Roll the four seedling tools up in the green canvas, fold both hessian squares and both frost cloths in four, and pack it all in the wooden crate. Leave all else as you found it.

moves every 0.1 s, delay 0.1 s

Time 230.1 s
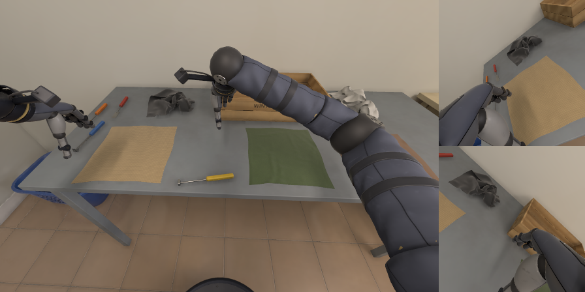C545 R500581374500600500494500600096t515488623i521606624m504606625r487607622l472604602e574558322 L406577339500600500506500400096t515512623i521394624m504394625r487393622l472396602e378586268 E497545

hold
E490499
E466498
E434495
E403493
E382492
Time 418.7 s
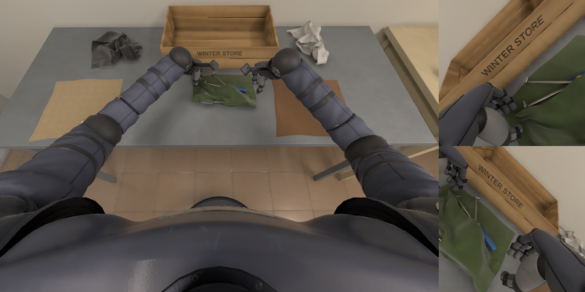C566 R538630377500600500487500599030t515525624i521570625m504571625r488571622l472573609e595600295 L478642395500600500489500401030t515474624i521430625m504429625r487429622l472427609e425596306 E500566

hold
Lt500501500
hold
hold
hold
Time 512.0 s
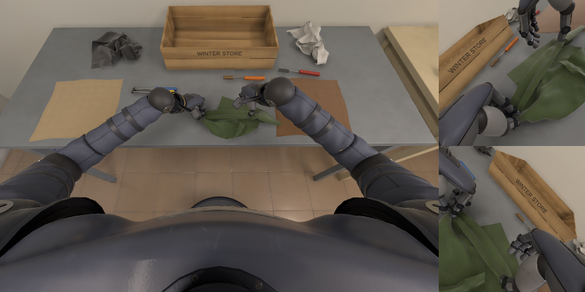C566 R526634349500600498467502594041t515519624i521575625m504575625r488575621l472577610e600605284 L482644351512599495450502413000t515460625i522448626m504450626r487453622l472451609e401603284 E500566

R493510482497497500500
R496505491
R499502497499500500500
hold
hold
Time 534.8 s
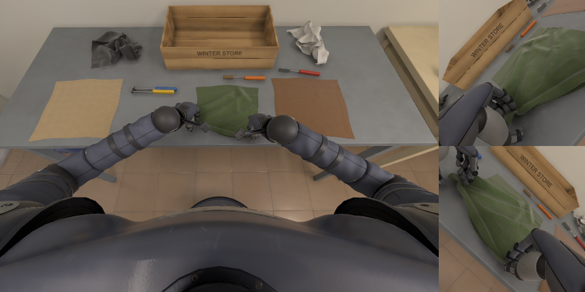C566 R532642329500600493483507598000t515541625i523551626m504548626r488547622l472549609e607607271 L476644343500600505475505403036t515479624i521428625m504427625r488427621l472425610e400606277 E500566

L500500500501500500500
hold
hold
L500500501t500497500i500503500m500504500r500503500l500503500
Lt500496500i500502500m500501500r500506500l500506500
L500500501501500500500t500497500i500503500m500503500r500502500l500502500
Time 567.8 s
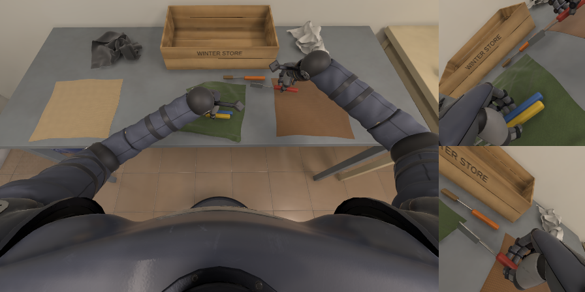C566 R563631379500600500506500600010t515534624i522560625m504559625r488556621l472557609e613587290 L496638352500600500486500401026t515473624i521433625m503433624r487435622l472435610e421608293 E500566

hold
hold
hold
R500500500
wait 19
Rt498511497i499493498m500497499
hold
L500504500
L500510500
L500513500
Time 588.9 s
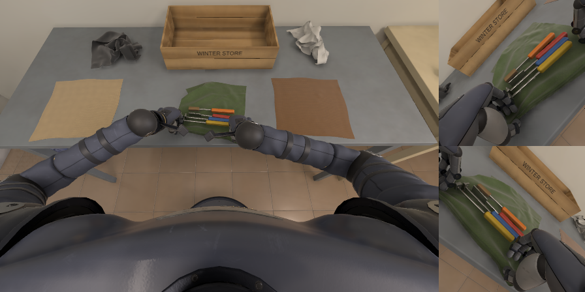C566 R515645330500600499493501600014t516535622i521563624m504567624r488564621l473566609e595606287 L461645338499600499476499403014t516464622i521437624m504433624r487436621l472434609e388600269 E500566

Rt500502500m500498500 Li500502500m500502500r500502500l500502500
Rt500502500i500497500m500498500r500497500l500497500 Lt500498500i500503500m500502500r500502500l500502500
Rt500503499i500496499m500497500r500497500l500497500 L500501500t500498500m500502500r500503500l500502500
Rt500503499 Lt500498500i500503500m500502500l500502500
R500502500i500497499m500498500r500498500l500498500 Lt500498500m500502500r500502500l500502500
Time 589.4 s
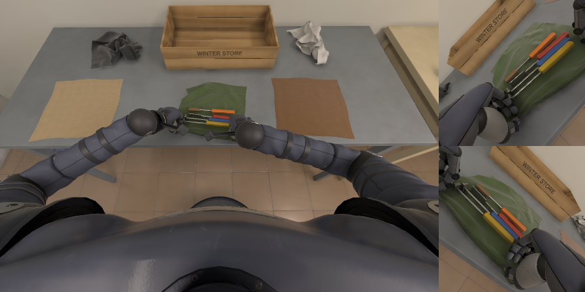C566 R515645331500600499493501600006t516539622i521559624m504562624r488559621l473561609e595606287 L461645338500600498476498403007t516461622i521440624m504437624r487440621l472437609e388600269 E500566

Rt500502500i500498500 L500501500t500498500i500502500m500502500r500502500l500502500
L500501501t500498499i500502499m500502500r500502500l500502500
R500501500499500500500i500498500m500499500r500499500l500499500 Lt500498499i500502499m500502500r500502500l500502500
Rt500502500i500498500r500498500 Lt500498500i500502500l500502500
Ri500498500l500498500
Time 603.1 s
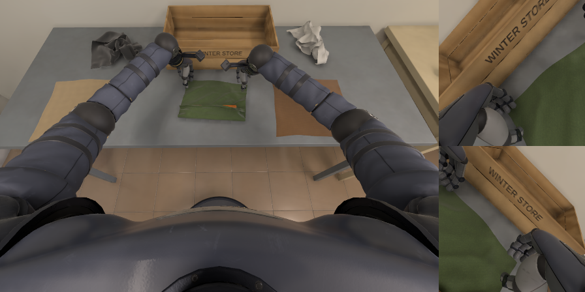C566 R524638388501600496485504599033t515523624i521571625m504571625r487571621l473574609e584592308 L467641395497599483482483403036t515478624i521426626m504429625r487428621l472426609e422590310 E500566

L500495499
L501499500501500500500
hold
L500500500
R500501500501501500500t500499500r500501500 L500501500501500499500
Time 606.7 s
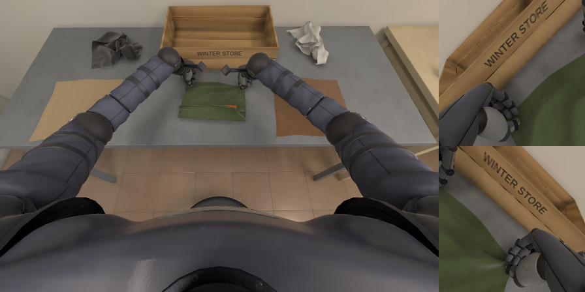C566 R525645391500600497490503599000t516542622i521555624m504556624r487554621l472556609e582594308 L469645397500600498482498402006t515462623i521442625m504440625r487445621l472443609e420594307 E500566

Lt500502500i500499500m500500501r500501500l500501500
Lt500497499i500502500m500501500
L500502500t500502500i500499500m500499500r500499500l501500500
Lt500498500i500501500m500501500r501500500l501500500
L500502500499500500500t500494498i500502499
Lt501491497i500504499m500502499r500501500
Lt501493498
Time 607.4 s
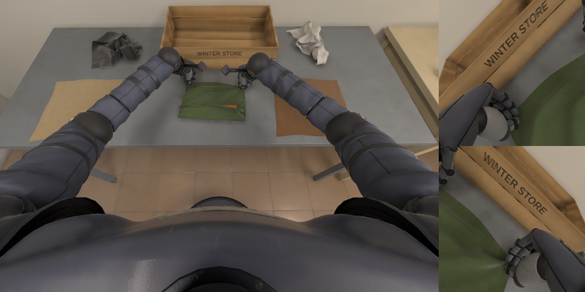C566 R526645391500600497490503599000t516542622i521555624m504556624r487553621l472555609e582594308 L469645397500600497482497402000t515458622i521444624m504442625r488446621l473443609e420594307 E500566

hold
hold
Ll500501500
Lm500501500
hold
Li500503499
Lr500501500
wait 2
R501499499500500500500 L500499499
R501496498501500500500 L499496497501500500500t500496499
R500492496503500500500 L499492496503500500500
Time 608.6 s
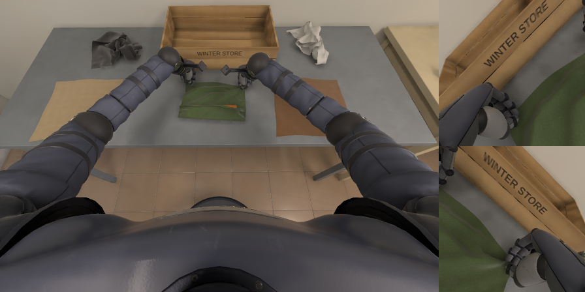C566 R526645391500600497490503599000t516542622i521556624m504556624r487553621l472555609e582594308 L469645396500600497482497402000t516455622i521445624m504444624r487447621l473444609e420594307 E500566

R500489495504500500500t500503499 L499489496504500500500l500501500
R500489494504500500500 L499488495505500500500t500504502i500500501m500500501r500503500l500504500
R500489495504499500500i500497500e510498497 L500489495504500500500t500503502i500502501m500502501r500504500l500505500
R500490496504500500500e509498498 L499491496504500500500t500501502i500503501m500503501r500501500l500501500
R500491497504500500500r500499500 L500492497503500499500i500505500m500504501
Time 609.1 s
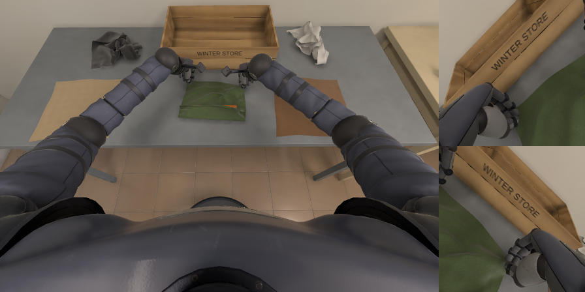C566 R526640389500600504490496599000t516543622i521556624m504556624r487553621l472555609e587594306 L469640394499600504482504402000t515458623i521445625m504444625r487449621l472448609e416595304 E500566

R500495498t500504499m500499500 L499495498t500501500i500502499m500499500r500499500
Ri500497499l500499500 L499498499501500500500t501495498i500505498m500501499
Rr500499500 Lt501489497i499506498m500502499
R500500500m500498500 Lt501487496i499507498m500503499
Ri499496499 Lt501496499i499504499m500501500
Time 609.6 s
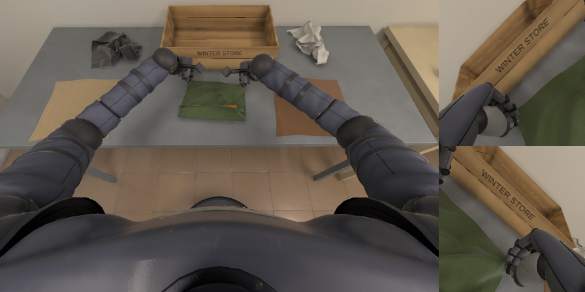C566 R526637388500600508490492599000t516543622i521555625m504555624r487552621l472554609e588594305 L469637393500600508482508402000t515457624i521447626m504447625r487449621l472447609e414595303 E500566

Rt501505499
Rm500499499r500499500l501499500
Ri500495498m500498499 Lt501497499
Rt501506498r500499500l500498500 Lt501499499i500502499m500499500r500499500l500499500
Rr500499500l500499500 L500501500499500500500t501503500i500498499m500497500r500496500l500496500
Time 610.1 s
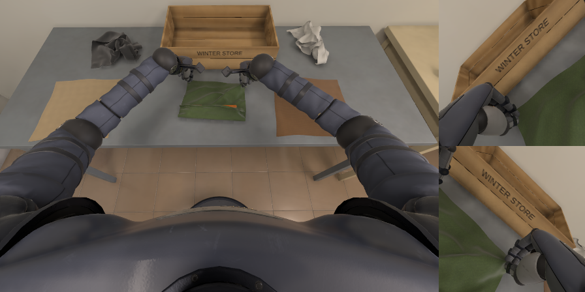C566 R526637388500600508490492599000t516543622i521555625m504553624r487551621l473553609e588594305 L469637393500600508482508402000t514457624i521447626m504448625r487449621l472447609e414595303 E500566

L500502499t500509500i500493500m500493501r500492500l500494500
L500502499499500500500t501506501i500496500m500496501r500494500l500495500
L500503499498500500500t500508500i500493500m500493500r500492500l500493500
Li500496500m500496500r500496500
L500502500499500500500t500507500i500493500m500493500r500494500l500492500
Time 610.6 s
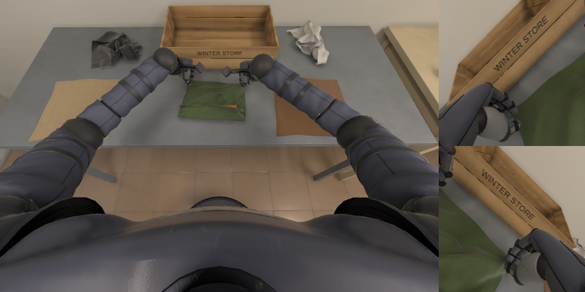C566 R526637388500600508490492599000t516544622i521555625m504552624r487550621l473552609e588594305 L469638393500600505482505402011t515466624i521440625m504440625r487439621l472438609e414595303 E500566

L500503499498500500500t500504500i500497500m500497500r500497500l500496500
L501503499t500506500i500494500m500494500r500494500l500494500
L501502500499500500500t500504500i500496500m500497500
L500502500498500500500t500506500i500493500m500494500r500493500l500494500
L500502499t500504500i500497500m500497500r500497500l500497500
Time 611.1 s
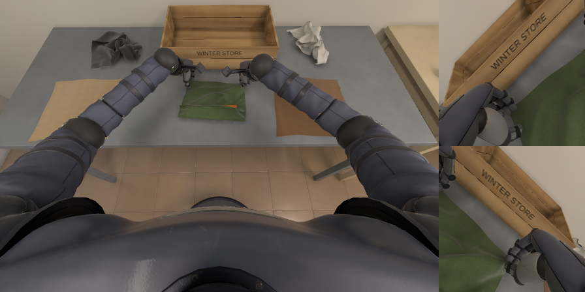C566 R526637388500600508490492599000t516544622i521555625m504552624r487550621l473552609e588594305 L469640393500600502482502402026t515474624i521432625m504433625r487432621l472430609e415595303 E500566

L501502499499500500500t500506500i500495500m500494500r500495500l500495500
L501502499499500500500m500496500
Lt500504500i500496500m500496500r500496500l500496500
L500501500499500500500
hold
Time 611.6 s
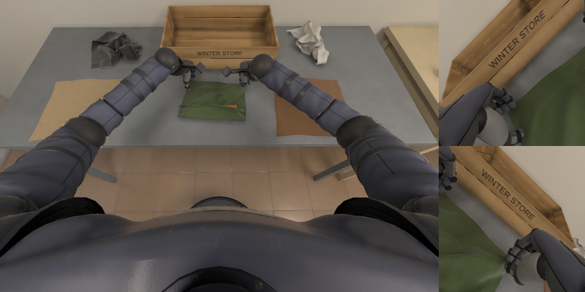C566 R526637388500600508490492599000t516544622i521555625m504552624r487550621l473552609e588594305 L469641392500600500482500402040t515481624i521426625m504425625r487425621l472423610e416595304 E500566

hold
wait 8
L502505502
L503510505
L502510504
L500507501t501498500r500502500l500502500
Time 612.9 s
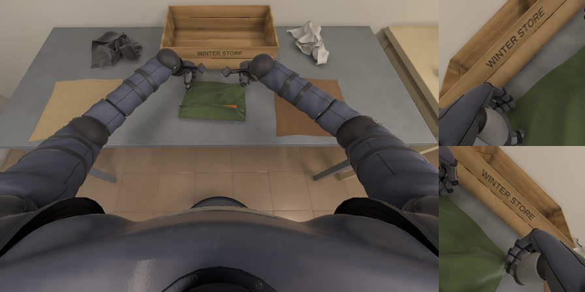C566 R526637388500600508490492599000t516544622i521555625m504552624r487550621l473552609e588594305 L470644394500600500482500402042t514481624i521425625m504425625r487424621l472423610e418595305 E500566

L500504500t501494500i500503500m500502500r500506500l500506500
Lt501490498i500505499m500503499
L500503500t501488498i500507499m500504499r500504500l500504500
Lt500491498i500506499m500503499r500503500l500503500
L500503500t500494499m500503500
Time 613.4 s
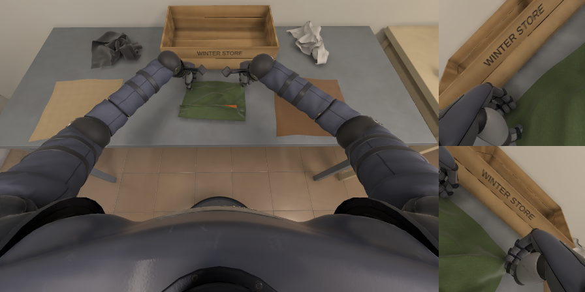C566 R526637388500600508490492599000t516544622i521555625m504552624r487550621l473552609e588594305 L470645394500600500482500402026t516470623i521430625m504429624r487430621l472429610e418596305 E500566

L500503500i500503500m500503500r500503500l500502500
L500502500498500501500t500497500i500503500r500503500l500502500
Lt499507502i500499501m500501501r500501500l501500500
Lt499505502m500499501r500502500l500502500
Lt500499500i500501500m500501500r500502500l500503500
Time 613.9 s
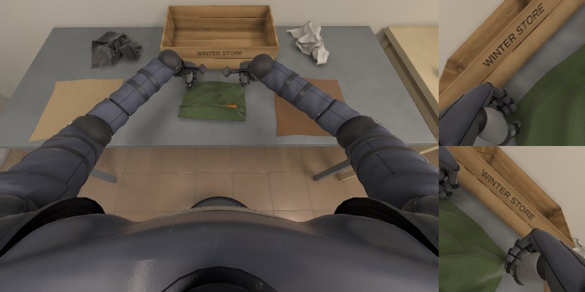C566 R526637388500600508490492599000t516544622i521555625m504552624r487550621l473552609e588594305 L470645395500600499482499402021t515469623i521434624m504432625r487434621l473431610e419595305 E500566

Lt500502501i500498501m500499501
L500503500t500498500i500501500m500501500
Lt500494499i500503500m500502500r500501500l500501500
Lt500501500i500501500m500503500r500499500l500499500
Lt501500500i500499500m500500501r500501500l500501500
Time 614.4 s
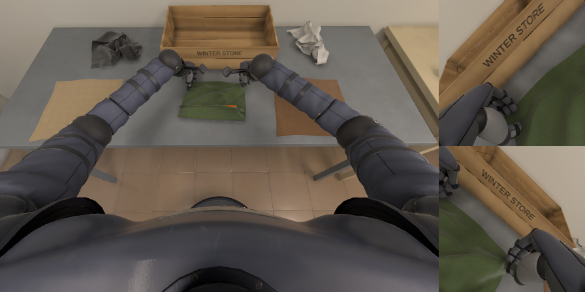C566 R526637388500600508490492599000t516544622i521555625m504552624r487550621l473552609e588594305 L470645395500600499482499402017t515466623i521435625m504433625r487436621l472434610e419595305 E500566

L499503499t500496499i500501500m500501500r500502500l500502500
Lt501490497i500504499m500501499
hold
Lt500495499m500501500
Lt499511503i500497502m500500501r500497500l500497500
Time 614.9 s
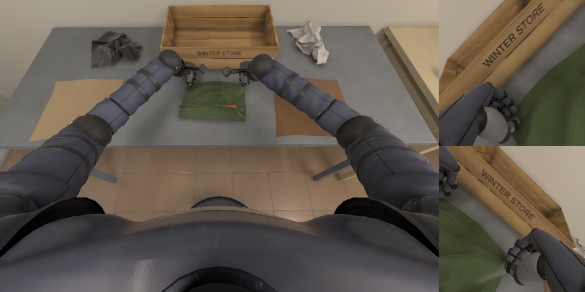C566 R526637388500600508490492599000t516544622i521555625m504552624r487550621l473552609e588594305 L470645395500600499482499402007t516459621i521439624m504436624r487438621l472436610e419595305 E500566

L500502499500499500500i501495503m500500502
hold
Li501495502
L499504500i500495501
Lm500499500
L499503500496500501500t500501500i500494500m500498500r500499500l500499500
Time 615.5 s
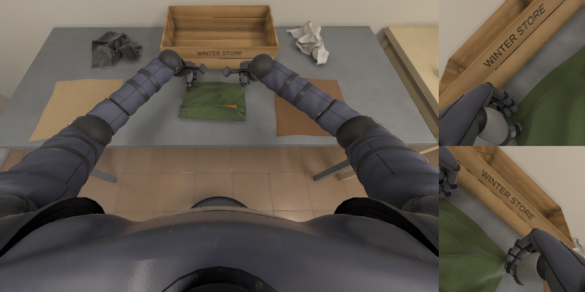C566 R526637388500600508490492599000t516544622i521555625m504552624r487550621l473552609e588594305 L470645395500600500482500402019t515471624i521437626m504436626r487435621l472433610e419595305 E500566

L499501501490500502500i500494500
L499499501486500503500t500503500i500492500m500496500r500497500l500497500
L500499501485500503500t500503500i500493501m500496500
L500499500488500502500t500505500i500491501m500494500r500495500l500495500
L500499498492500501500m500497500
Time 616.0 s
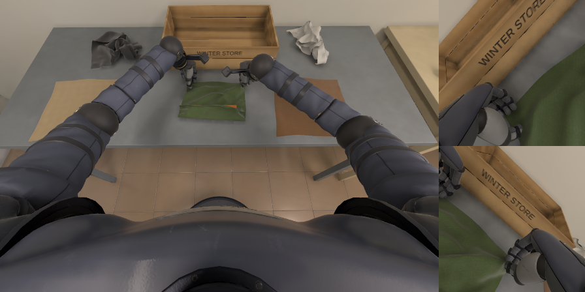C566 R526637388500600508490492599000t516544622i521555625m504552624r487550621l473552609e588594305 L470644394496598480483480404028t515474624i521431625m504431625r487432621l472430610e425590311 E500566

L499500497496500501500t500505500i500490500m500496500r500495500l501495500
L499501497m500498500
L499502496503500500500t500505500i500491500m500496500r500495500l500495500
L499502495505500499500
L498503495507500499500t500505500i501491500m500495500r500495500l500495499
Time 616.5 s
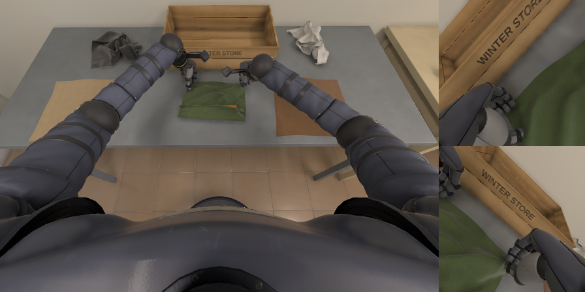C566 R526637388500600508490492599000t516544622i521555625m504552624r487550621l473552609e588594305 L470643392496598479483479404043t515481624i521421625m504425626r487424621l472422610e424590311 E500566

L498504495509500498500m500497500r500497500
L498504495511500498500t500503500m500498500r500498500
L499504496511500498500i500497500m500499500l500499500
L500504497509500498500i499500500
L500503498506500499500i500502500
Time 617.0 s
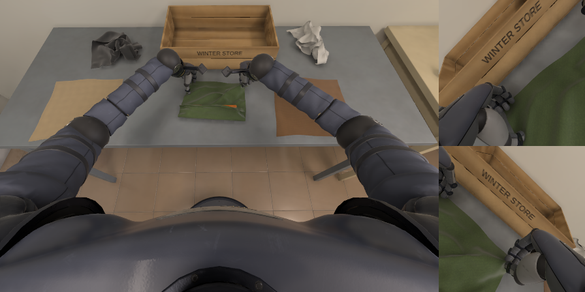C566 R526637388500600508490492599000t516544622i521555625m504552624r487550621l473552609e588594305 L470644391500600498482498402052t515485624i521415625m504422625r487421621l472419609e417596303 E500566

L500503499504500499500t500498500i500505500m500502500r500502500l500502500
L500503501i500505500
Lt501495500i500505500m500504500r500504500l500504500
L500503502i500505500
Li500505500m500504500r500504500l500504500
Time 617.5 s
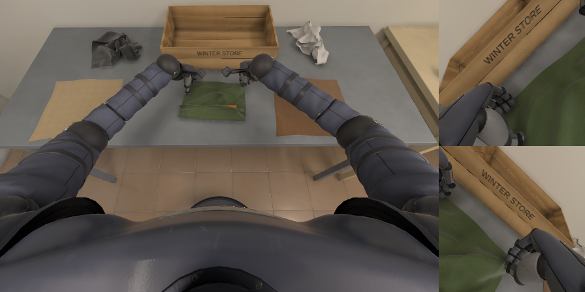C566 R526637388500600508490492599000t516544622i521555625m504552624r487550621l473552609e588594305 L470645392500600501482501402046t515484624i521422625m504425625r487425621l472422609e416597303 E500566

L500503502i500505500
Lt500495500i500504500m500504500r500504500l500504500
L500503502t501500500i500504500
Li500504500m500504500r500504500l500504500
Li500504500
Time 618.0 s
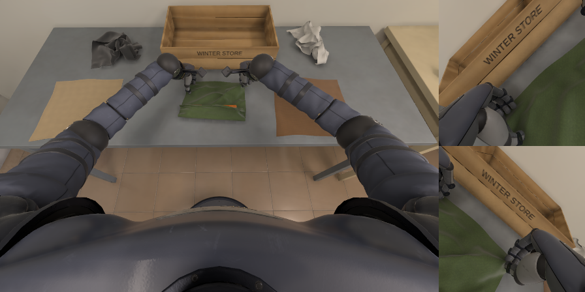C566 R526637388500600508490492599000t516544622i521555625m504552624r487550621l473552609e588594305 L470645392500600501482501402040t514484624i521429625m504430625r487429621l472427609e417597303 E500566

L500503501t501495500i500501500m500501500r500504500l500505500
Lt501489499i500502499m500501499r500504500
Lt501484498i500504499m500502499l500503500
Lm500503499r500502500l500502500
Lt501491499i500504500m500503500r500502500l500503500
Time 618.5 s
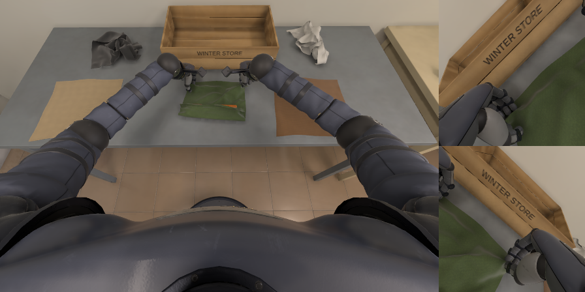C566 R526637388500600508490492599000t516544622i521555625m504552624r487550621l473552609e588594305 L470645392500600501482501402023t515473623i521434624m504434624r487435621l472433609e417597303 E500566

Lt501494499i500503500m500503500r500503500l500503500
Li500503500m500503500r500503500l500503500
Lt500497500i500503500m500503500r500504500l500503500
Lt500500501l500503500
Lt499502501i500501500r500503500l500503500
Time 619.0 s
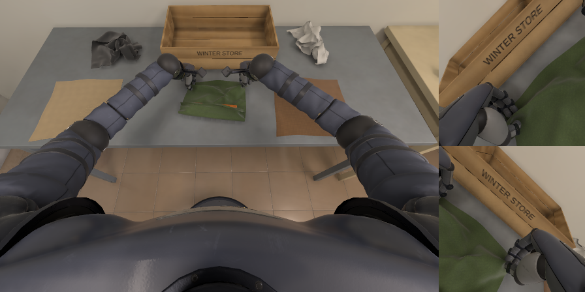C566 R526637388500600508490492599000t516544622i521555625m504552624r487550621l473552609e588594305 L470645392500600502482502402013t516467622i521439624m504439624r487440621l472438609e417597303 E500566

Lt499503501m500501501r500503500l500503500
Li500500501m500501501
Lt499504501
Lm500501500r500501500l501501500
Lt500502501r500502500l501502500
Lm500501500
Lr500501500l500501500
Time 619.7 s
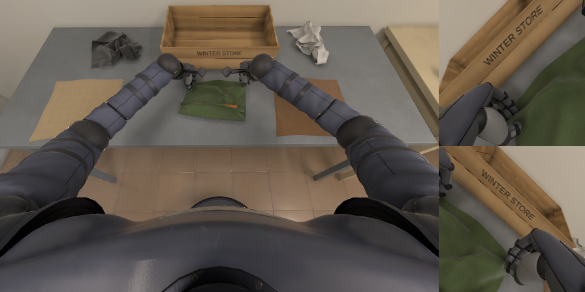C566 R526637388500600508490492599000t516544622i521555625m504552624r487550621l473552609e588594305 L470645392500600502482502402014t515469624i521439625m504441625r487445621l473443609e417597303 E500566

L499502500i500498500m500498500r500496500l499496501
L500501501m500497500r500493500l500493500
L500501501t499501501m500496501r500492500l500492500
L500501501t499500500m500500501r500501500l500501500
L500501501t500495499i500503500m500502500r500505500l500505500
L500502502t501490498i500505499m500504499
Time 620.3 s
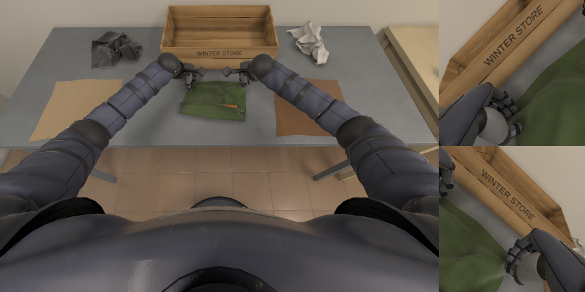C566 R526637388500600508490492599000t516544622i521555625m504552624r487550621l473552609e588594305 L470645393500600501482501402017t515469624i521437625m504438626r487440622l472438609e417597303 E500566

Lt501489497i500506498
Lm500503499r500502500l500502500
hold
L500500500i500501500
L500500501
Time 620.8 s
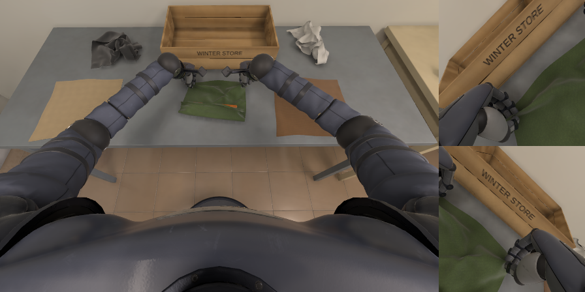C566 R526637388500600508490492599000t516544622i521555625m504552624r487550621l473552609e588594305 L470645393500600501482501402000t516458621i521443623m504443624r487444621l472443609e418597303 E500566

hold
Lt500498500i500502500r500501500l500501500
Lm500501500
hold
L500500500t500497499r500501500l500501500
Li500502499m500501500
Lr500501500
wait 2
R500500500501500500500 L499497498501500500500e495497500
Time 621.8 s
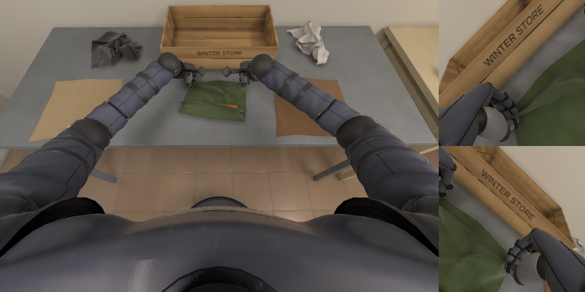C566 R526637388500600508490492599000t516544622i521555625m504552624r487550621l473552609e588594305 L470645393500600501482501402000t516458622i521444624m504444624r487446621l472444609e418597303 E500566

R500499499502500500500 L499493497502500500500
R499498497503500500500 L498489495504500500500
R499498496503500500500 L498488492504500500500
R499497495503500500500 L498488491505500500500
R499497494504500500500 L498488490505500500500
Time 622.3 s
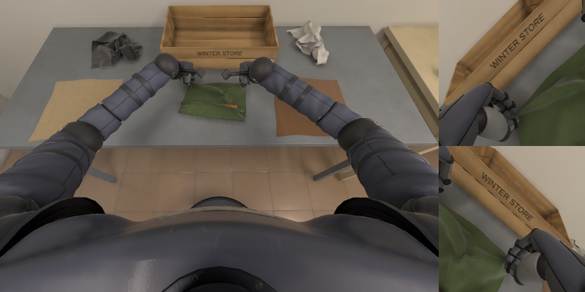C566 R525636387500599513490487599000t516544622i521555625m504552624r487550621l473552609e590595303 L469640390500600509482509402000t516458622i521444624m504444624r487447621l472444609e412597301 E500566

R499496493505500500500 L498489489505500500500
R499495493505500500500 L498489489506500500500
R499495491505500500500 L498489488506500500500
R499495489505500500500 L498490487506500500500
R499493486506501500500 L498490486507501500500
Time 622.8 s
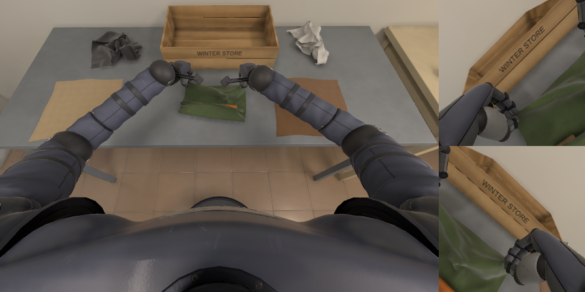C566 R525633382500597522490478597000t516544622i521555625m504552624r487550621l473552609e593597299 L468633384500598520482520404000t516458622i521444624m504444624r487447621l472444609e406599294 E500566

R498492484506501500500 L498491485507501500500
R498492484506501500500 L498492485507500500500
R498493485505501500500 L499493486507501500500
R499494488504500500500 L499495489505501500500
R499496492503500500500 L499497492504500500500
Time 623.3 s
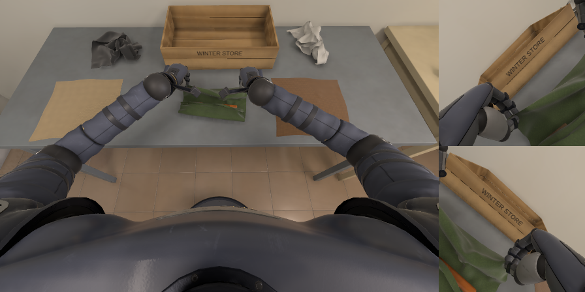C566 R524629375500595533491467594000t516544622i521555625m504552624r487550621l473552609e596600294 L467629377500595532481532407000t516458622i521444624m504444624r487447621l472444609e401601287 E500566

R499498496
L500500499
hold
hold
hold
R500496496502500500500 L500500496501501501500
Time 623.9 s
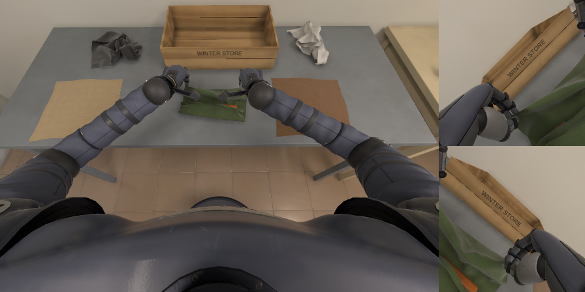C566 R524629374500594534492466594000t516544622i521555625m504552624r487550621l473552609e596600294 L467629376500594534481534408000t516458622i521444624m504444624r487447621l472444609e400601286 E500566

R500492491503500500500 L499500493503501501500
R499490486504499500500e507499496 L498500489505501500500
R499489484505499500500e508499495 L498499487505501500500
R499490483505499499500 L497500487506501501500
R498494482505499499500 L498501487506502501500e491500486
